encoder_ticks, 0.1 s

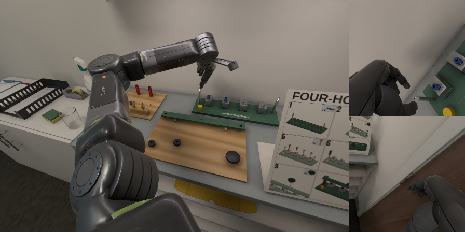R joints 119 82 -64 120 -85 102 -142, 347 -362 312, 0 0 -100, 100 0 0, 96, tips 15 -12 123, 21 106 124, 4 106 125, -13 107 122, -28 104 102. L joints 125 83 -114 99 56 -80 45, 455 573 136, -12 24 -96, -84 -54 -3, 16, tips 15 -26 124, 15 -69 126, 7 -44 71, -10 -41 65, -22 -40 58. Torso joints 247. Base. Head 62 39. Camera 71 76 493, 31 69 -66, 88 -47 -7
3401,2982,1316,3415,1083,3210,435,96,15,-12,123,21,106,124,4,106,125,-13,107,122,-28,104,102,3470,2989,749,3178,2689,1142,2563,16,15,-26,124,15,-69,126,7,-44,71,-10,-41,65,-22,-40,58,247,0,0,2048,2755,2494

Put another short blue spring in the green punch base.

3401,2982,1316,3415,1082,3210,435,96,15,-12,123,21,106,124,4,106,125,-13,107,122,-28,104,102,3482,3071,775,3190,2674,1116,2512,16,15,-26,124,15,-68,126,7,-44,73,-10,-41,66,-22,-40,59,247,0,0,2048,2754,2493
